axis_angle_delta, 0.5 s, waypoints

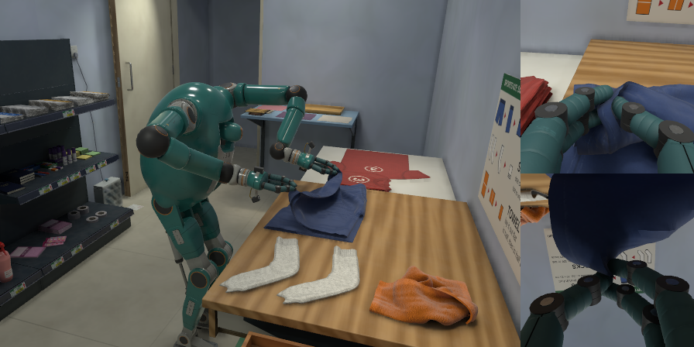R 487 -336 984, 100 0 -10, 0 100 1, 0, tips 0 -3 145, 12 8 147, -12 -1 146. L 585 -9 949, 97 1 -26, 1 -100 -1, 0, tips 0 10 145, 12 -3 147, -12 -6 145. Base. Camera 739 -1594 1476, -26 91 -33, 96 28 3

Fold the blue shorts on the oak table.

right position: -0.7 -0.2 -1.6; rotation: -0.08 -1.00 0.02 0.7; thumb: 0.0 2.3 -1.5; index: 0.0 -2.1 -1.0; middle: 0.0 -1.7 -1.1
left position: -0.1 0.0 -1.0; thumb: 0.0 -2.6 -1.5; index: 0.0 2.2 -1.3; middle: 0.0 1.5 -0.8
base: 0.0 0.0 0.0
